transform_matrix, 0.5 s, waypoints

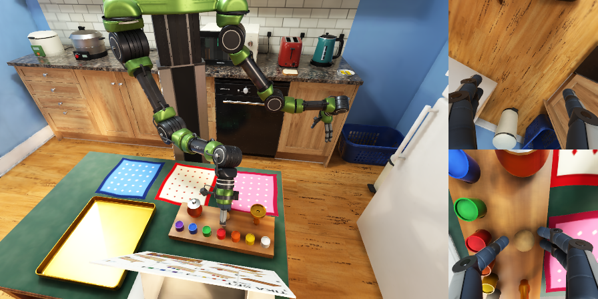R 661 -10 843, 0 0 -100, -90 43 0, 48, tips 0 -32 145, 12 31 146, -12 34 146. L 253 740 772, 0 0 -100, -100 0 0, 126, tips 0 75 145, 12 -74 147, -12 -74 147. Base. Camera 1105 -161 1534, -74 25 -63, 32 95 0
right matrix: -0.430 -0.903 0.002 0.661 -0.903 0.430 0.001 -0.010 -0.002 -0.002 -1.000 0.843; gripper: 0.048; thumb: 0.000 -0.032 0.145; index: 0.012 0.031 0.146; middle: -0.012 0.034 0.146
left matrix: 0.000 -1.000 -0.002 0.253 -1.000 0.000 -0.002 0.740 0.002 0.002 -1.000 0.772; gripper: 0.126; thumb: 0.000 0.075 0.145; index: 0.012 -0.074 0.147; middle: -0.012 -0.074 0.147
base: 0.000 0.000 0.000

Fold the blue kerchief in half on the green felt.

right matrix: -0.430 -0.903 0.003 0.661 -0.903 0.430 0.001 -0.011 -0.002 -0.002 -1.000 0.865; thumb: 0.000 -0.033 0.145; index: 0.012 0.032 0.146; middle: -0.012 0.032 0.146
left matrix: 0.000 -1.000 -0.003 0.253 -1.000 0.000 -0.002 0.740 0.002 0.003 -1.000 0.772
